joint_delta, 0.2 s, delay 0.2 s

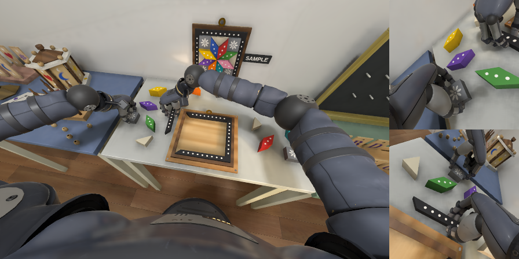R joints 77 2 -86 71 92 -55 -25, 510 173 18, 0 0 -100, 2 100 0, 14, tips 15 30 124, 24 58 126, 6 60 125, -10 40 63, -21 40 56. L joints 56 83 -68 125 53 -55 49, 469 342 27, 0 0 -100, -100 5 0, 28, tips 15 -16 124, 15 -75 125, 6 -44 71, -10 -40 63, -21 -39 57. Torso joints 591. Base. Camera 121 10 491, 56 8 -83, 14 -99 0

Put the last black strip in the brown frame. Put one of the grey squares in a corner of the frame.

R511502507509502490510486t502514496i498491497m499495498r500500496l500500497 L500500500501500500500485t501487498i501513498m500500496r500500496l500499497 B500500500
